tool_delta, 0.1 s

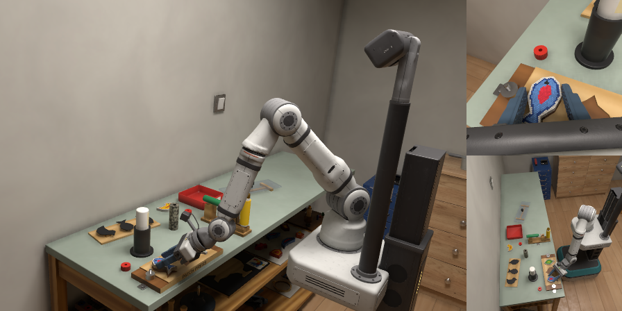R -164 714 1158, -79 61 11, 13 0 99, 49. Base. Camera 1564, 2 29 96, 100 -8 0

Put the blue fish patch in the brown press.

R495501504499500501497 B500500500
